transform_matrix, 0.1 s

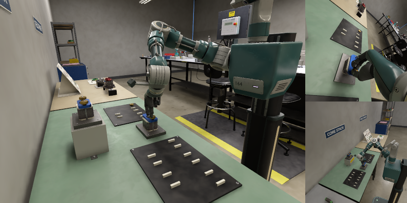R 461 -197 96, 1 -2 -100, -25 -97 2, 7, tips 13 35 125, 23 58 126, 6 56 124, -10 40 66, -21 40 59. Base. Camera 781 460 390, -43 -85 -31, -89 46 -3
matrix: 0.969 -0.247 0.006 0.461 -0.247 -0.969 -0.019 -0.197 0.010 0.017 -1.000 0.096; gripper: 0.007; thumb: 0.013 0.035 0.125; index: 0.023 0.058 0.126; middle: 0.006 0.056 0.124; ring: -0.010 0.040 0.066; little: -0.021 0.040 0.059
base: 0.000 0.000 0.000

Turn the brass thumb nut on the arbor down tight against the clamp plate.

matrix: 0.973 -0.230 -0.009 0.452 -0.230 -0.973 -0.007 -0.198 -0.007 0.009 -1.000 0.105; gripper: 0.034; thumb: 0.010 0.022 0.123; index: 0.023 0.073 0.126; middle: 0.004 0.082 0.130; little: -0.022 0.040 0.059
base: 0.000 0.000 0.002
